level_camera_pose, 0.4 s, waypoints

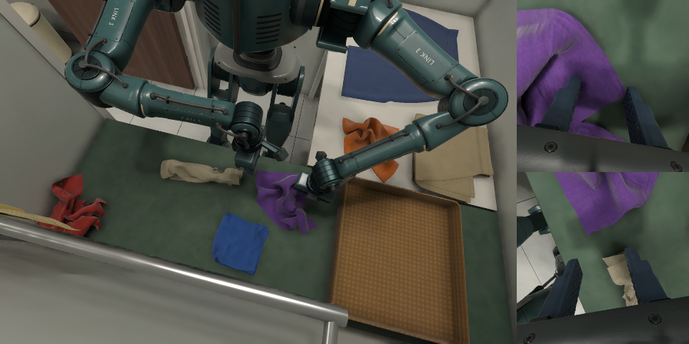R 14 626 266, 9 100 -3, -29 -1 -96, 46. L 192 737 200, 1 100 0, 92 0 -40, 45. Base. Camera 1530, 4 93 36, 100 -5 0
R503656317509600497471499404046 L548684300501600500592500460045 B500500500

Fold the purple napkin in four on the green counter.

R503657317 L548685300501600500592500460037
